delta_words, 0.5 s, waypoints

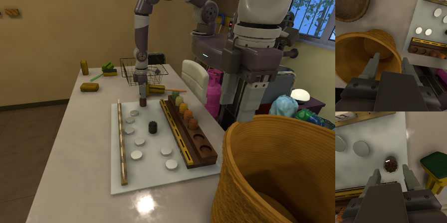R -128 490 955, 0 100 0, -24 0 97, 59. L 145 189 323, 0 100 0, -24 0 97, 59. Base. Camera 582, 2 54 84, 100 -3 0

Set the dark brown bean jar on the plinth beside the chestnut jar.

R down 44 near 1 tipaway 0 L left 1 B500500500
